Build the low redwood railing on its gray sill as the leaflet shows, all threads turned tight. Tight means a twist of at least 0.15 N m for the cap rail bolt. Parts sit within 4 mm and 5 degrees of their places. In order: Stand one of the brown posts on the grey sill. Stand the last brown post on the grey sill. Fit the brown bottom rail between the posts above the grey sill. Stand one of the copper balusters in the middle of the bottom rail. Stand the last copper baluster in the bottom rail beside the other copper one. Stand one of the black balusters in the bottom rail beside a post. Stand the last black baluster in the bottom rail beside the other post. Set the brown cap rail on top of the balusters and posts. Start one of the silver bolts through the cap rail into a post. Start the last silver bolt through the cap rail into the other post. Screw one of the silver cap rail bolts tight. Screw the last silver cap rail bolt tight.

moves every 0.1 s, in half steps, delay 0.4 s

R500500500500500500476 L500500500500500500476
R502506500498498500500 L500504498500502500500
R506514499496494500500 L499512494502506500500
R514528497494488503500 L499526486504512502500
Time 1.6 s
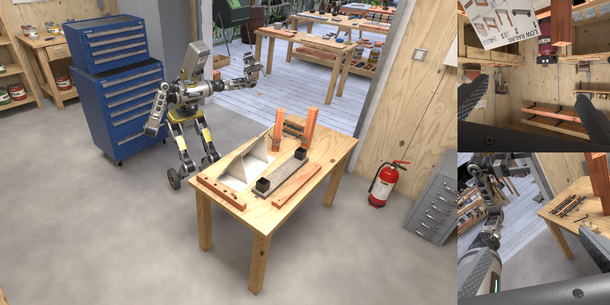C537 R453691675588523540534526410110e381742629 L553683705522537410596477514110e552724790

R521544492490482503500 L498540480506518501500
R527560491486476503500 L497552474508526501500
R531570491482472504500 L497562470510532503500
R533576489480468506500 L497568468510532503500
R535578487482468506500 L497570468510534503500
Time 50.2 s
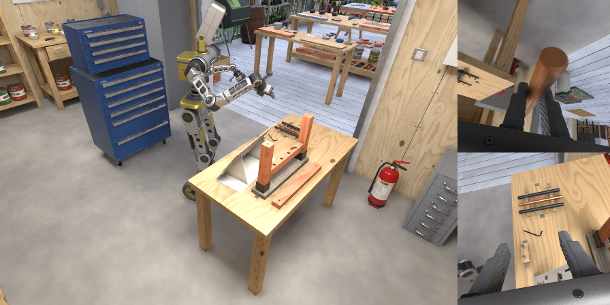C537 R565685643546569556577500436062e481688619 L547751825564575484524500597018e441718827

R494494499 L498498498500502498500 B449502450
R498498498 L500498498 B442503443
B438504439
B438504438
B440503440
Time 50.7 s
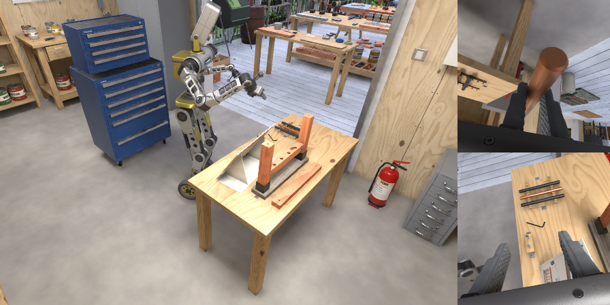C537 R544686635551569552571501430062e451688620 L543751818562576478533500594018e437718832

R500500500 B446503446
B454502454
R504502502 B465502464
B477501476
L502502502 B491500489
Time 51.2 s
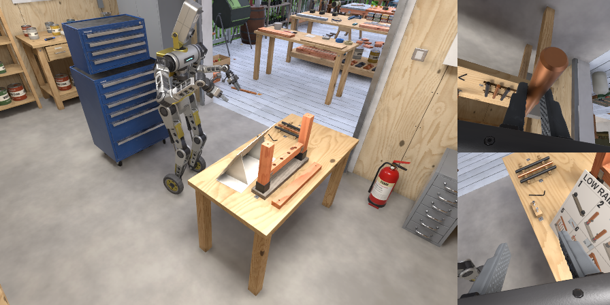C537 R487686628561569539553500415062e394688634 L528751806555575464555500584018e428718844

R506502499 B505500493
B519500484
R502502498 B532499470
L502500496 B543498457
R499502494 B552497448
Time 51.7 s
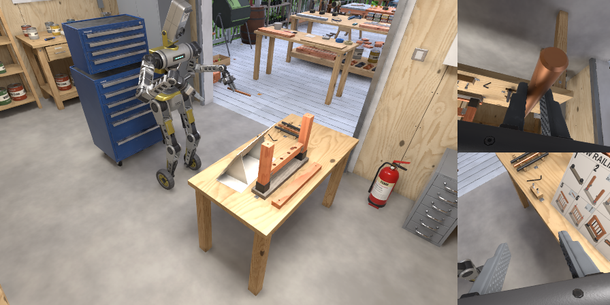C537 R463685629565569532544500410062e376688642 L521751803551575458563500578018e427718848

R500502496 B558497442
B561497439
B561496439
B558496442
B552497448
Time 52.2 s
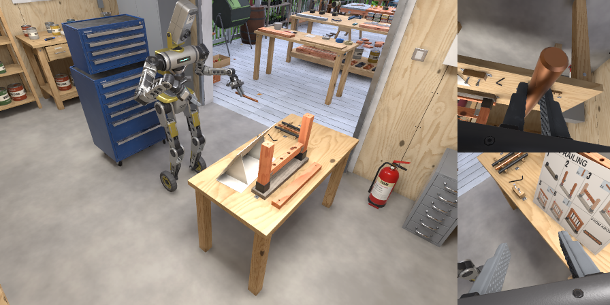C537 R459686606569569522531500405062e374688630 L542751769545575452573500568018e458718825

B543498457
B532499468
R500498504 B519500481
B508500495
R502496504 L501498506 B509500510
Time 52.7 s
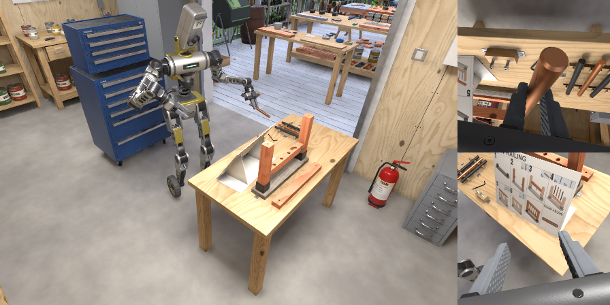C537 R445686573572569507510501400062e368688616 L562751715533575443586500551018e491718790

B522501525
R506504495 L502502498500498500500 B538501539
L504504496 B550502550
B557503557
L500500502 B559503559
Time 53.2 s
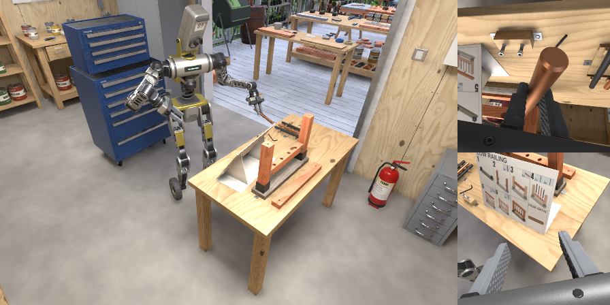C537 R446685566572569505507500400062e373688608 L566751704532575442588500548018e495717782

B556503557
R500500500 B550503551
B540502541
B527501528
L498498500 B512500513
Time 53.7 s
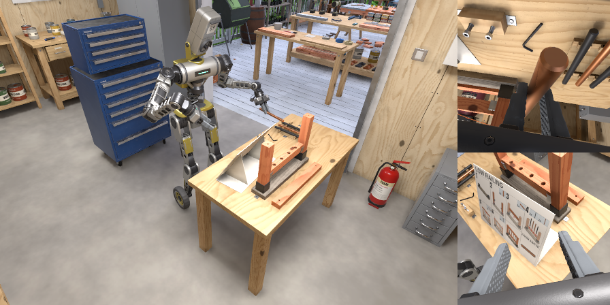C537 R492686547570569520527501404062e413688573 L582751707543575450576500565018e496718768

R492496501 L498498498
hold
hold
hold
hold
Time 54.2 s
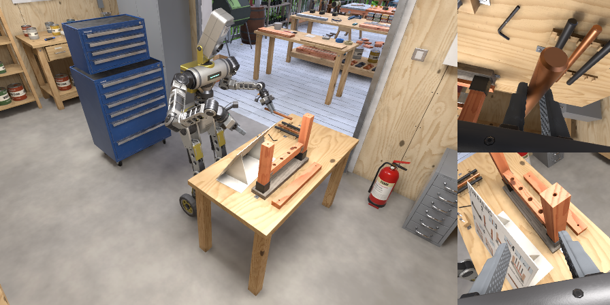C537 R520686541567569528538501407062e433688561 L591751710548575455568500574018e498718763

hold
R500498500501500494538 L501494490499494506500
R502498500505500487500 L502486476495488515500
R504496502508500481500 L504476455492480525500
R504496502512500475500 L504466437490472537500
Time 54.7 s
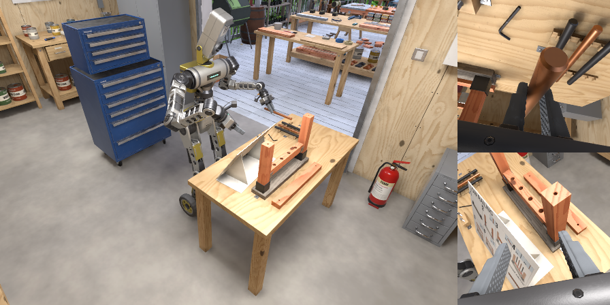C537 R518686541567569527537500407062e432688561 L590751710548575455568500573018e498718763

R504494502511500471500 L506456421486464546500
R504494502511500471500 L505450411483458552500
R502494502510500477500 L505448407483454556500
R502496500507500485500 L505448405485454554500e624494436
L505448405487452550500e620470452
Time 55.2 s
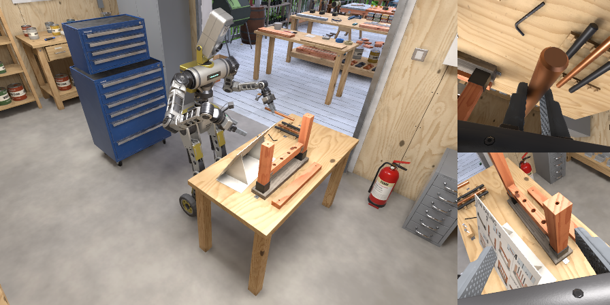C537 R519685542577555531537501407100e429694563 L591745698538582458551519584018e515724756

L505448403489448547500e610460453
L504452401492444545500e599456442
L504454399494442543500e586454433
L504454397496440541500e575454426
R500500500500500498500 L504454397496440541500e565454421
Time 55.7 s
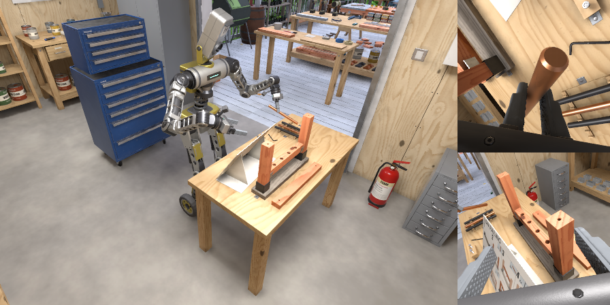C537 R520684542585541534537500407100e428698565 L593731673514590458496543590018e548721739

L502456395494442539500e551454423
L501458391490444537500e537458424
L503464389483446534500e518476420
L505470385479450528500
L504476381474452525500
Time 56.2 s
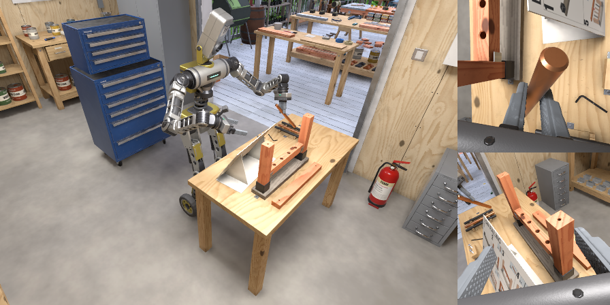C537 R520684542585540534537500407100e428698565 L594719645501591459435532569018e568708719

L504480379470452521500e472516418
L504482381468452519500e464518419
L505482383470454517500
L506484395472460517500
L506486413475466514500
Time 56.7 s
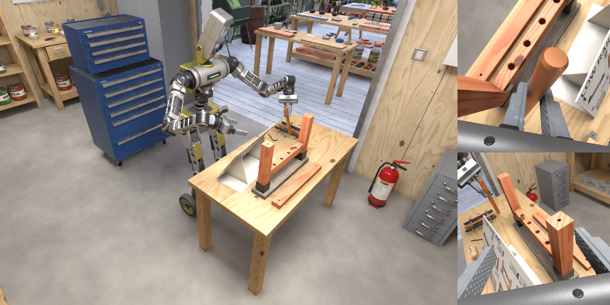C537 R520683542585540534537500407100e428698566 L595711615499583444405516525018e568706697

L506490437481474510500
L502492460486482505500
L500498480
hold
hold
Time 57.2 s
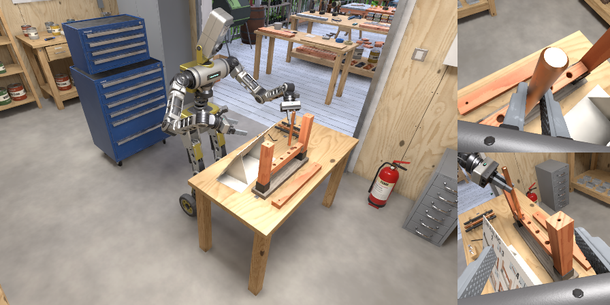C537 R520683542585540534537500407100e427698566 L597706588511569428401502487018e560706681

L500500500
hold
L500506500
L500514500
L500526502
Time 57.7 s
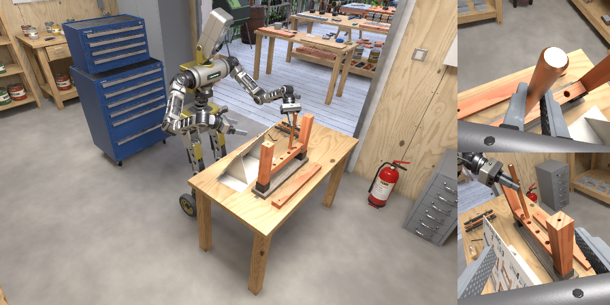C537 R520683542585540534537500407100e428698566 L597706584514566426402500481018e559707679

L502532502500500502500
L502532502
L500528500
L500530500
L500534500
L498542500502500500500
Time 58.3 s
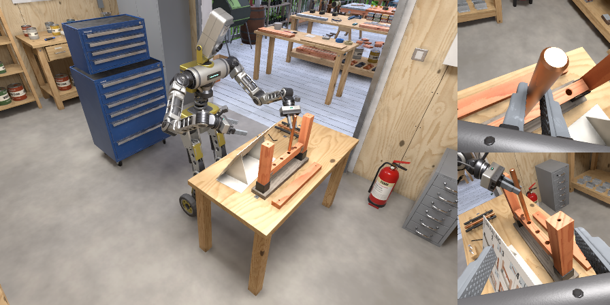C537 R520683542585540534537500407100e428698566 L597712584514566426402499481018e558709681

L500540498
L500530500
L500518500
L498510500
hold
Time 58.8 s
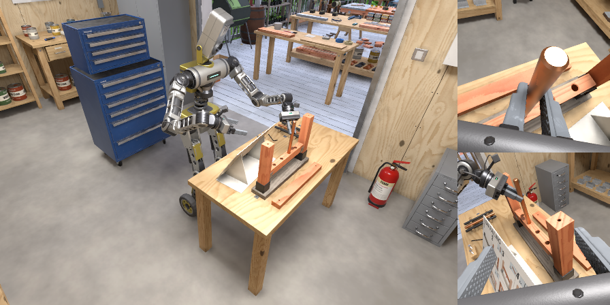C537 R520684542585540534537500407100e428698566 L597721584514566426402500481018e556713683

L500504500
hold
L500504500500500502520
hold
hold
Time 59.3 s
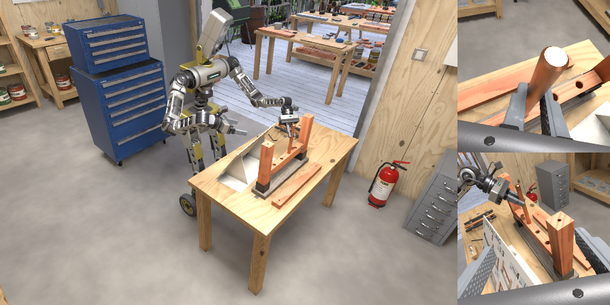C537 R520683542585540534537500407100e428698566 L597724584514566426402500481018e555714683

hold
hold
hold
hold
hold
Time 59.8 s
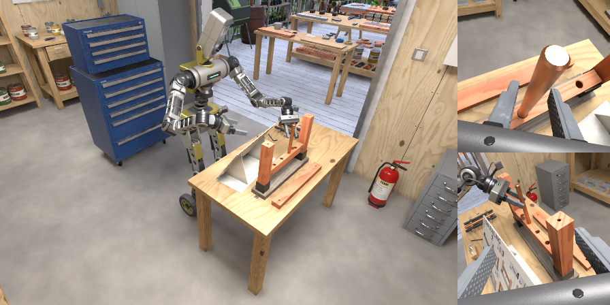C537 R520683542585540534537500407100e428698566 L597725584514566426402499481038e555714683

hold
hold
hold
hold
hold
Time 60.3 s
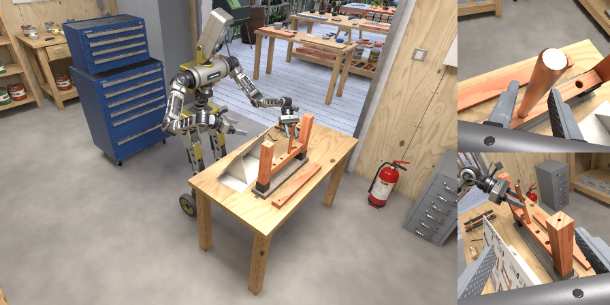C537 R520683542585540534537500407100e428698566 L597725584514566426402499481038e555714683

hold
hold
hold
hold
hold
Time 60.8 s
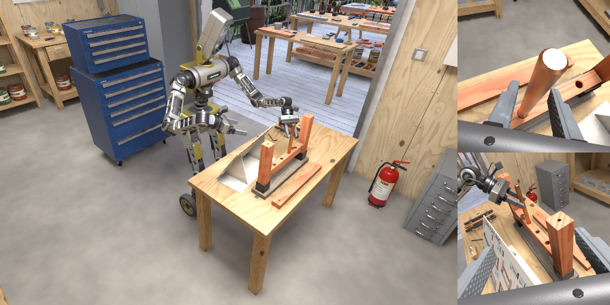C537 R520683542585540534537500407100e428698566 L597725584514566426402499481038e555714683

hold
hold
hold
hold
L499494506
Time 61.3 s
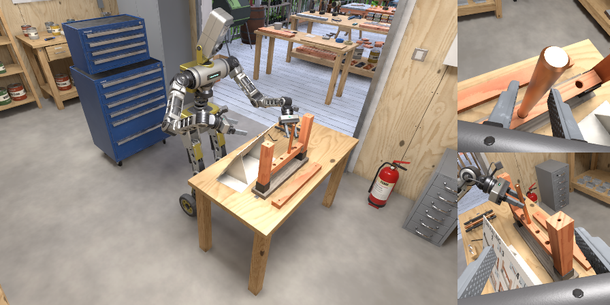C537 R520683542585540534537500407100e428698566 L597725584514566426402499481038e555714683

L497488514
L497480526500502498500
L496476541500504496500
L498478557499510492500
L501488572499518488500
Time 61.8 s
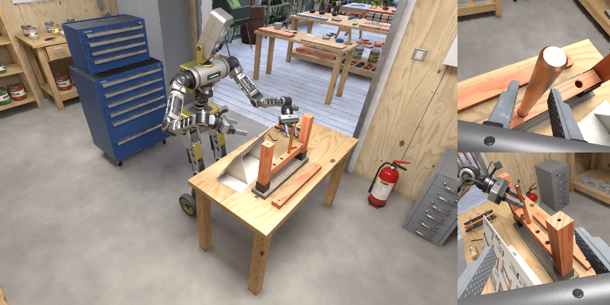C537 R520683542585540534537500407100e428698566 L597724586514566426402499481038e555714684

L508502584498528480500
L511516591497534474500
L514526597497538472500
L514530599497540470500
L514532599497542468500
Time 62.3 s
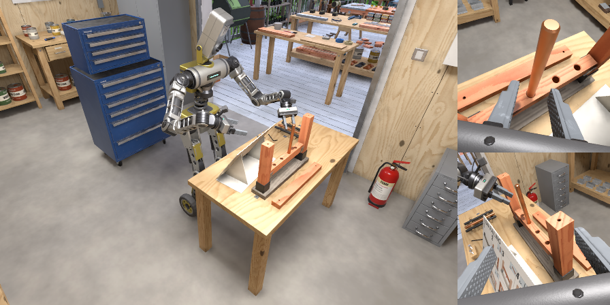C537 R520683542585540534537500407100e428698566 L597720603511564424401510494038e558718699

L514534599498542464500
L514536599500538462500e484496582
L512540599502536458500
L512544599502536456500
L512544597503534451500
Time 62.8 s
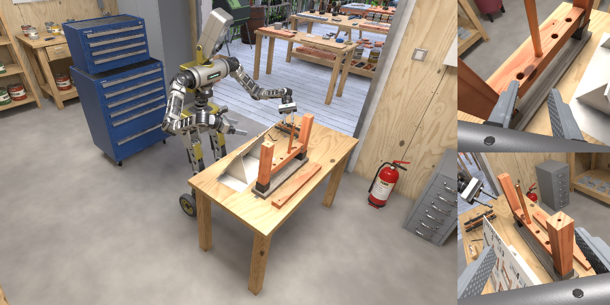C537 R520683542585540534537500407100e428698566 L600728630500561421413538530038e557718726

L510546598503532449500
L510546598503532449500
L512546597505532451500e459494550
L512546597507532449500e458498540
L509548596509532449500
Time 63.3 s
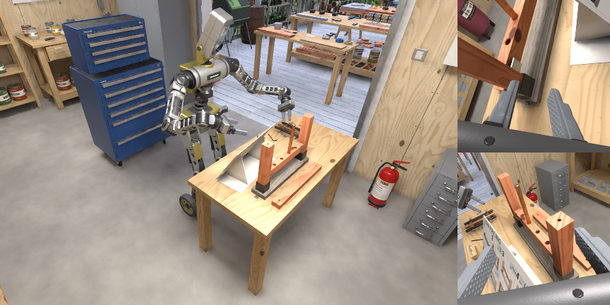C537 R520683542585540534537500407100e428698566 L603739657501562422450568554038e549716747

L509552592513530446500
L513556589519526446500
L513558587527524443500
L514558585530522441500
L514558583532520441500
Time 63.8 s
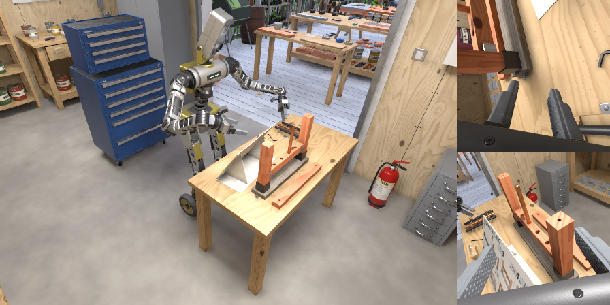C537 R520683542585540534537500407100e428698566 L606752683509566425503575566038e538714759

L514558583532518439500
L514556581532518441500
L513548571529516447500
L512540559526514455500
L508530543519510468500
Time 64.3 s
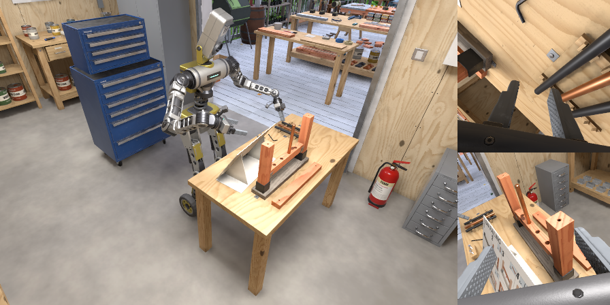C537 R520683542585540534537500407100e428698566 L610768707535572440551539577038e525714765

L505518528512508479500
L501508512
hold
hold
L507506493500500500500
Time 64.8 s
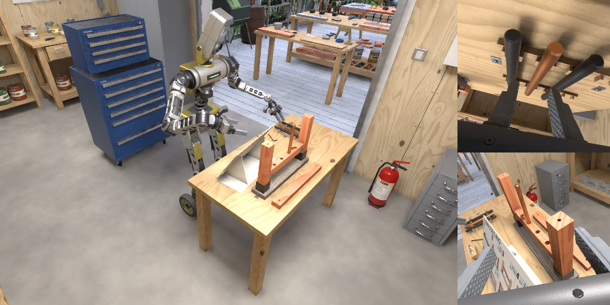C537 R520683542585540534537500407100e428698565 L613778721554567450567501574038e517717765

L517516488
R500500500 L526528481
L532536475
L531538473
L528534475
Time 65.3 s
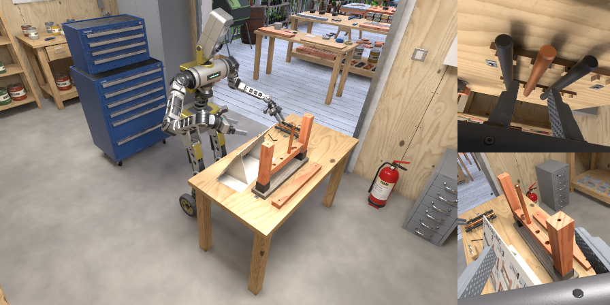C537 R520683542585540534537500407100e428698565 L614780721555567450568500574038e518718763

L520524480
L513516487500500500463
L505510493
L502504498
hold
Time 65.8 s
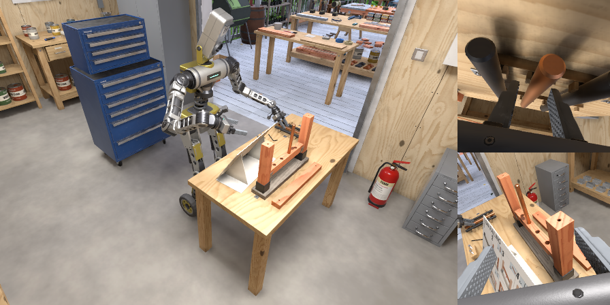C537 R520683542585540534537500407100e427698565 L622789714555567450568500574038e527723754

hold
L500496498
L500484496e494498505
L498464496500502500500
L496452496502504498500
L494442484503508494500
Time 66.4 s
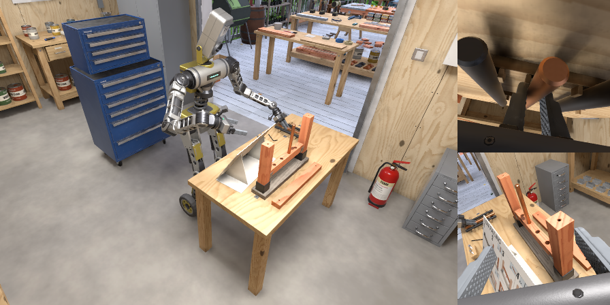C537 R520683542585540534537500407100e427698566 L623789714555567450568500574018e528723753

L491436467507514487500
L483434447510524479500
L477438432514530475500
L472440420517536470500
L469440413519540466500
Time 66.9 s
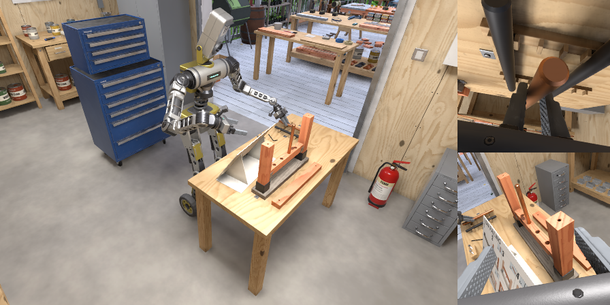C537 R520683542585540534537500407100e427698565 L622776709555566448572494569018e526719759

L469442411519540466500
L469444409517540466500
L469444409519540466500
L467442411519540468500
L467442411519540468500
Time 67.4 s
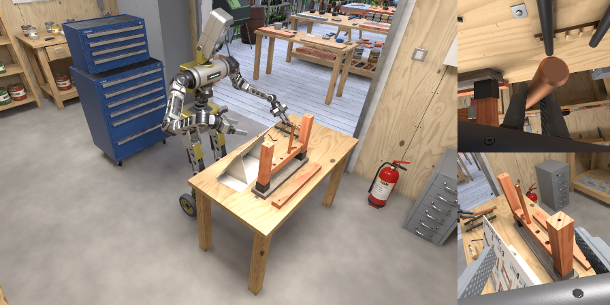C537 R520683542585540534537500407100e427698565 L614759688554559440584462539018e526717762

L467444411521540468500
L467446413525540469500
L467446413527542469500
L467448413531542469500e571490449
L467448413533540469500
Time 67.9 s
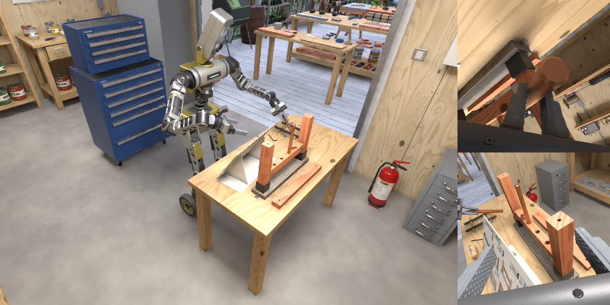C537 R520683542585540534537500407100e427698565 L605744663548556432574433498018e536716758

L469448413531540471500
L470448415531540471500
L470448415533540471500
L469446413533540469500
L469446413531540469500
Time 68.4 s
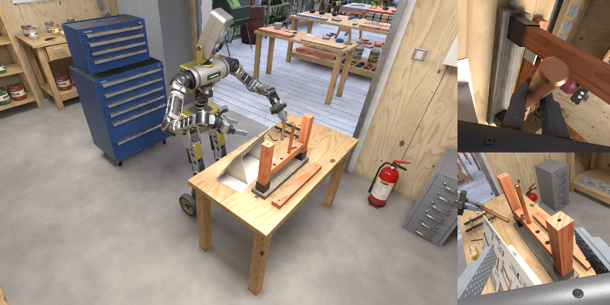C537 R520683542585540534537500407100e427698566 L597730639539563433543423452018e555713743

L471446412531540469500e537468382
L473450412533540469500e526462381
L477456410531540469500
L483466407531538467500
L488474403529536465500
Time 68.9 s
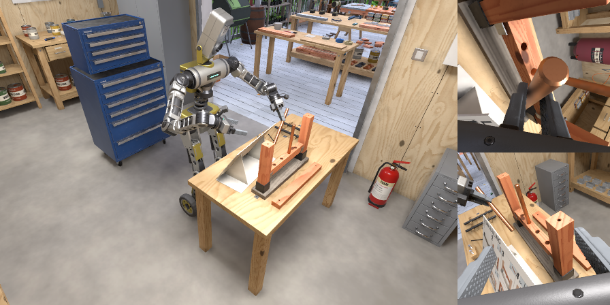C537 R520683542585540534537500407100e427698566 L588716616535573441497438421018e569707713

L494482398529534463500
L498490400527534463500
L499494410523530466500
L501494424517526470500e475452434
L502496443512518479500e479462454
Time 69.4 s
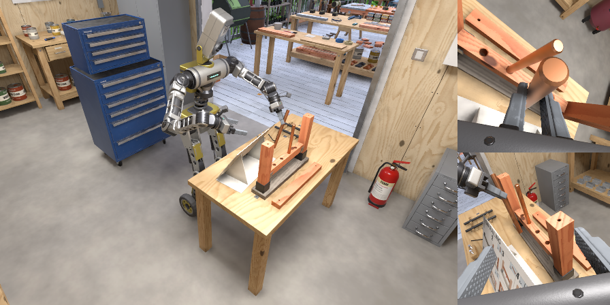C537 R520683542585540534537500407100e427698566 L584708589540578452453472416018e571692683

L503498466507512487500
L500500484504506496500
hold
hold
hold
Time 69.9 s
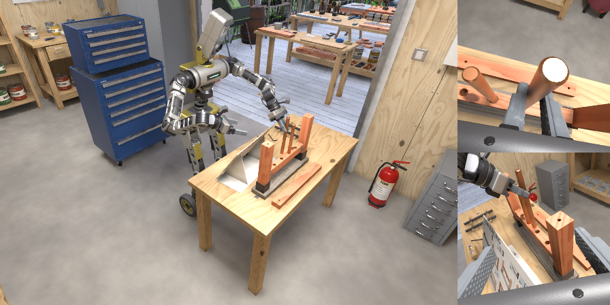C537 R520683542585540534537500407100e427698565 L584707571549575455433499426018e564681666

hold
L500506500
L500514500
L500526500
L500532502
L500532502
L500530500e503504508
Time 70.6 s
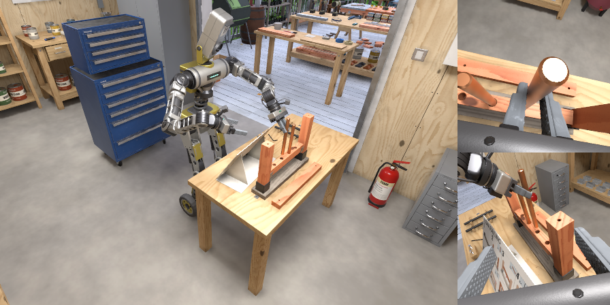C537 R520683542585540534537500407100e427698566 L584707571549575455432500427018e564681666

L500530500e505498506
L500532500
L500538500
L500538500
L500530500
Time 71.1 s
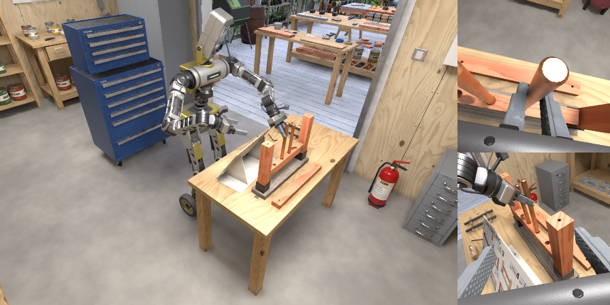C537 R520683542585540534537500407100e427698565 L584716571549575455432500426018e564683667

L498520500
hold
hold
L500504500
hold
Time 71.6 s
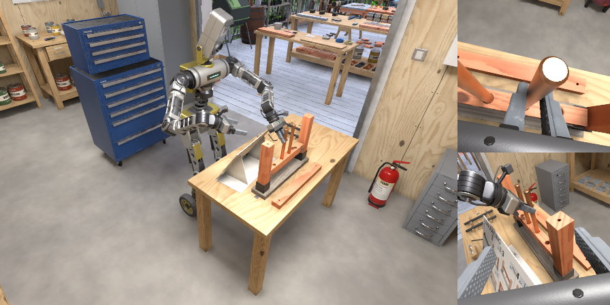C537 R520683542585540534537500407100e428698565 L585725571549575455432500426018e563686668

L500504500500500502520
hold
hold
hold
hold
hold
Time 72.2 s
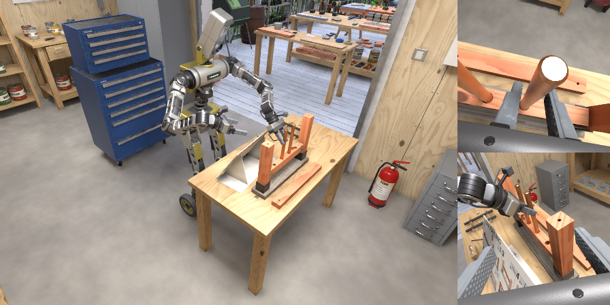C537 R520683542585540534537500407100e427698565 L584725571549575455432500427038e563687668

hold
hold
hold
L496494504
L491486509
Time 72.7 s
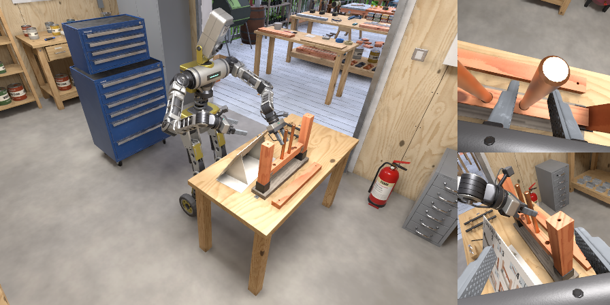C537 R520683542585540534537500407100e427698565 L584725571548575455432499427038e563687668

L486478517498500502500
L482474526496500504500
L490486537491498513500
L499504548484496526500
L512528557476496539500
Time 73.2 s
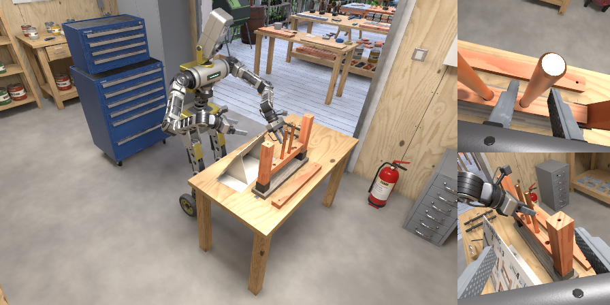C537 R520683542585540534537500407100e427698565 L582723573548575454432499427038e565686670

L522546562468496547500
L531558567467496553500
L535560569465494556500
L535558569463492554500e491546611
L533554571463488552500
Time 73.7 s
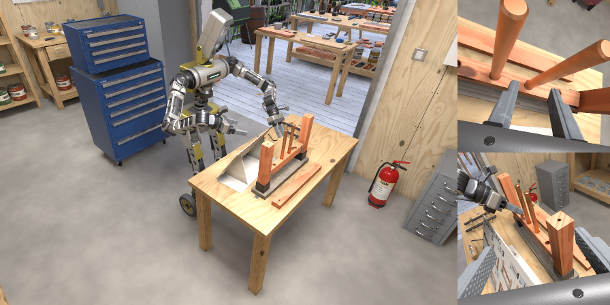C537 R520683542585540534537500407100e428698565 L583726586528576442439467428038e573694690

L532546575465480550500
L530538579466472548500
L526530582468460543500
L523524586472452541500
L521520590474448541500
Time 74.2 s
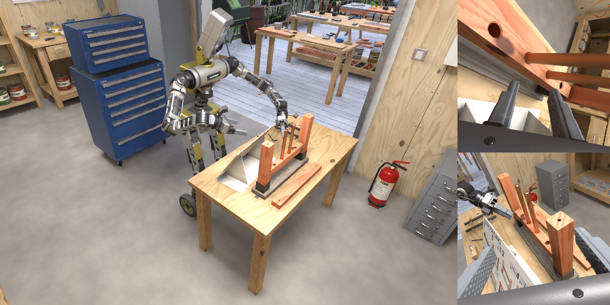C537 R520683542585540534537500407100e428698565 L592741606501559419475422443038e571705719

L519518591476446541500
L517518589476446539500
L516518585476448539500
L519522591476446539500
L522524596476444539500
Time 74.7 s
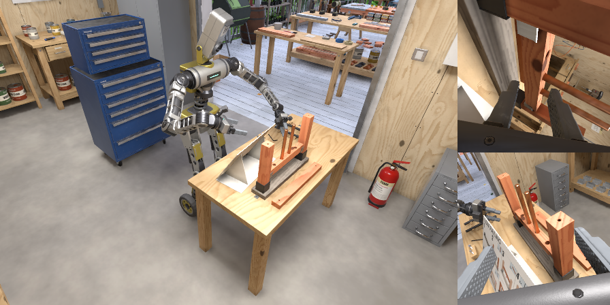C537 R520683542585540534537500407100e428698565 L599748631521540411530410467038e561706744

L522526600476444541500
L522528600476446541500
L520530603478450540500
L520532603482454538500
L522534600485464536500
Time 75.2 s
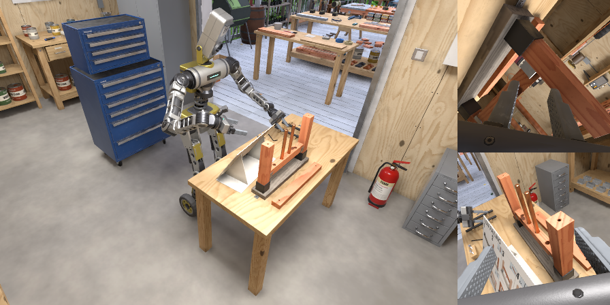C537 R520683542585540534537500407100e428698565 L604752656552533421566426512038e530723753

L524538600489472533500
L526538602491478533500
L526538602491480533500
L526538602493482531500
L524540602493484531500
